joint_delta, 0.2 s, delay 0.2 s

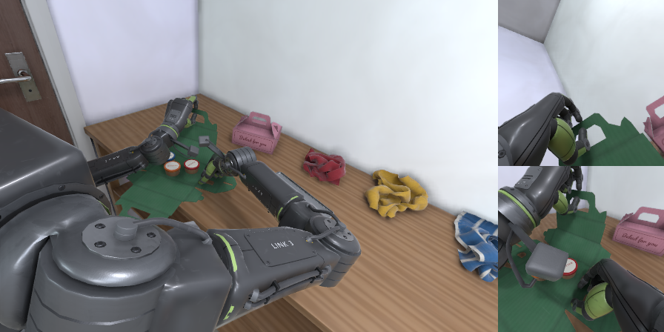R joints 62 34 -80 96 -114 41 -131, 486 11 16, -24 48 -84, 91 40 -3, 12, tips 15 28 125, 15 65 125, 7 44 74, -10 40 66, -22 39 59. L joints 24 15 -38 101 -70 -50 80, 613 133 166, 93 17 -32, -31 -6 -95, 5, tips 17 -32 108, 19 -58 107, 7 -45 63, -10 -43 56, -22 -42 51. Torso joints 369. Base. Camera -2 -341 540, 73 30 -61, 46 -88 12

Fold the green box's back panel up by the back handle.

R499497498495500501498505t500500499i499510501m499500500r500500500l500500500 L444532439525259435669495t502486491i502511496m500500500r500500500l500500500 B500500500
